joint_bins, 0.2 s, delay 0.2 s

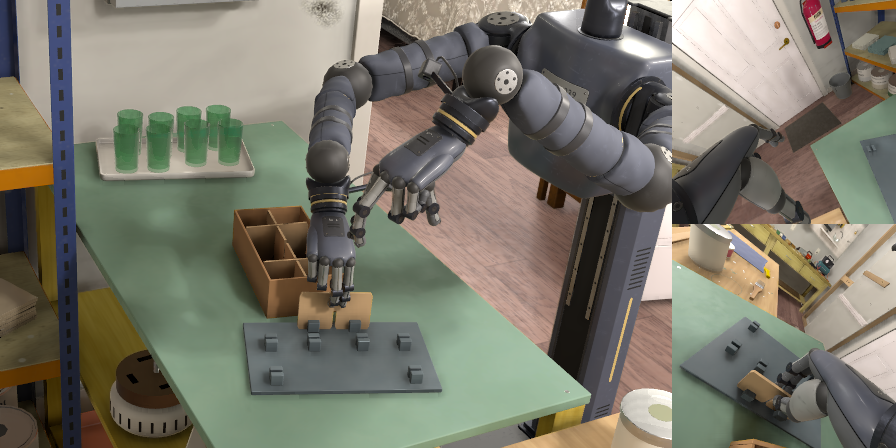R joints 76 14 -85 71 87 -46 -15, 606 79 869, 3 7 -100, 38 92 8, 2, tips 15 37 125, 24 55 126, 6 54 126, -10 40 66, -21 39 59. L joints 96 37 -58 56 64 -86 13, 707 345 1154, 0 0 -100, -100 0 0, 96, tips 15 12 123, 23 -106 124, 6 -106 125, -10 -40 67, -22 -39 60. Torso joints 651. Base. Camera 1432 1296 1771, -49 -74 -46, -85 51 9

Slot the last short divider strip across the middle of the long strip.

137 130 132 133 131 119 133 1 130 138 125 127 123 127 127 123 126 128 128 126 128 128 126 128 128 128 129 128 128 128 255 128 128 128 128 128 128 128 128 128 128 128 128 128 128 128 129 128 128 128
